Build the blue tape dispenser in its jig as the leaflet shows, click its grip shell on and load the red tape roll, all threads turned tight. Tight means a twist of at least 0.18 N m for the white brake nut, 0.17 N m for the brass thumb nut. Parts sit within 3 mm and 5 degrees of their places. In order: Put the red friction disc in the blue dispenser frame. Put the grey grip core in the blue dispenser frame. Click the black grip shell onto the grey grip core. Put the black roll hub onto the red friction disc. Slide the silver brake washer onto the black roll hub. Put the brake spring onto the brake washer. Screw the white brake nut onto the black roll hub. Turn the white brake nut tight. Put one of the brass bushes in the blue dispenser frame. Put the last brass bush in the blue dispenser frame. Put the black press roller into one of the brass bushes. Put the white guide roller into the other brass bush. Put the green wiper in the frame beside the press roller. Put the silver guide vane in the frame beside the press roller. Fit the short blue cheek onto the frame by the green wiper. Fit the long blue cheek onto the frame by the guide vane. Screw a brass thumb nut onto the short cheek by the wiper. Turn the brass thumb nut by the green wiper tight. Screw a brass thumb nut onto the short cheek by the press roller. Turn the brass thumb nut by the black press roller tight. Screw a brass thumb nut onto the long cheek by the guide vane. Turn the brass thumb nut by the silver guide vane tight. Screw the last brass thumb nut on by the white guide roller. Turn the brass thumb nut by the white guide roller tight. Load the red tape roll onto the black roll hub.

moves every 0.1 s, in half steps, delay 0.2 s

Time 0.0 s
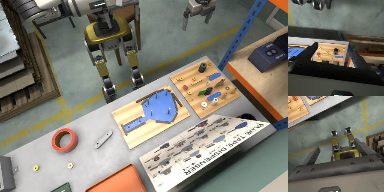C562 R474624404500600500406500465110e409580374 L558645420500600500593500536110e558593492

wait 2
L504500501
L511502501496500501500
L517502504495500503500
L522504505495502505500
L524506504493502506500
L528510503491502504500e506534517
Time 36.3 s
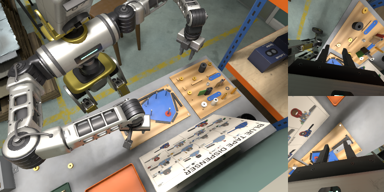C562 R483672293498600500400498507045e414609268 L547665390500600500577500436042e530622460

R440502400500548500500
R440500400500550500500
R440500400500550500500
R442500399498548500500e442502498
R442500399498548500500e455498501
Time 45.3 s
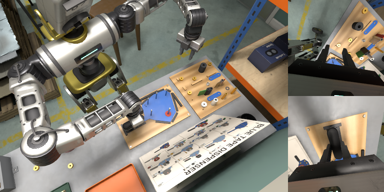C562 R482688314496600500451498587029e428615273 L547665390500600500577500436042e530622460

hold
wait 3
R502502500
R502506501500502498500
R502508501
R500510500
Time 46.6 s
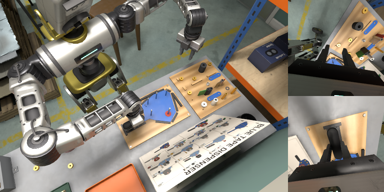C562 R482689314497600499451499587029e428615273 L547665390500600500577500436042e530622460

R500506500
R500504500
hold
hold
hold
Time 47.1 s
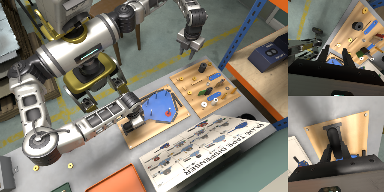C562 R482690314497600499451499587029e428616273 L547665390500600500577500436042e530622460

hold
R500506500
R500512500
R498518500
R498524500
hold
R500520500
R500512500
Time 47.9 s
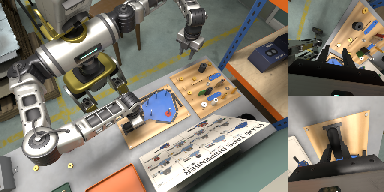C562 R482691314498600499451500587029e428616273 L546665391500600500577500436042e530622460

R500502500
R500500500
hold
hold
hold
R500496502499500502500
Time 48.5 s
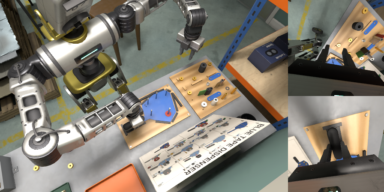C562 R482691314498600499451500587029e428616273 L547665391500600500577500436042e530622460

R500494502499500504500
R502494501
R504496501499500502500
R505498503
hold
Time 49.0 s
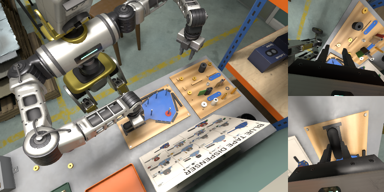C562 R482690314496600499452499587029e429616273 L547665390500600500577500436042e530622460

R502504501500500500500
R500506502501500498500
R500508500
R500506500501500498500
hold
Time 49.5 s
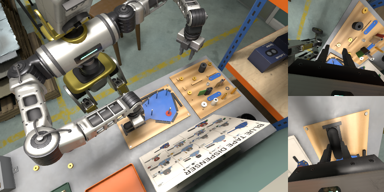C562 R483691314497600499451500587029e429616273 L547665390500600500577500436042e530622460

hold
R500500500
hold
R500500500500500500515
hold
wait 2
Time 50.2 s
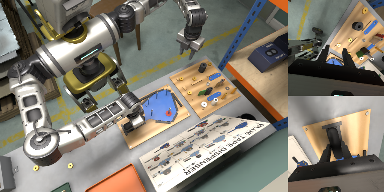C562 R483691314499600499451500587044e428616273 L547665390500600500577500436042e530622460

R500496500
R500480500
R500458500
R500428500
R498406499
R482402486
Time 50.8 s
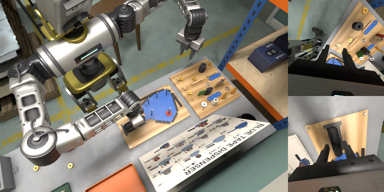C562 R483685314498600499452500587044e427612273 L547665390500600500577500436042e530622460

R465412468
R445444446e421472474
R427478430e401490469
R419496424502500500500e389508470
R418502422e387516477
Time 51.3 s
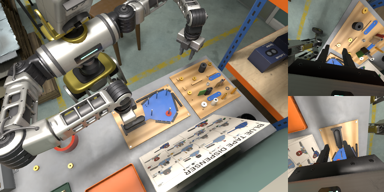C562 R475664307499600499452500587044e415603270 L547665391500600500577500436042e530622460

R418502422500500500500e390516489
R419500424
R421500425
R426502428
R445510446500500500500
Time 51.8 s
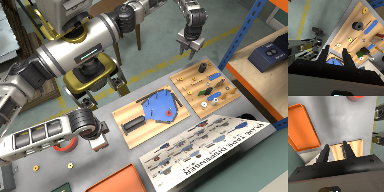C562 R450663284500600500452500587044e378608265 L547665391500600500577500436042e530622460

R465514466
R483510484498500500500
hold
hold
hold
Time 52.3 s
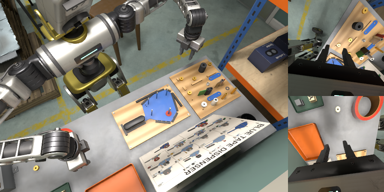C562 R439665273500600500451500587044e367612267 L547665390500600500577500436042e530622460

hold
B500500496
B499500490
B499500482
B498500475
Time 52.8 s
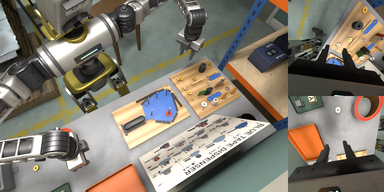C562 R438665273500600500453500588044e366612268 L547665389500600500576500435042e531622459

L500500498 B498500467
B497500461
R498500500 B497500455
B497500449
B496500443
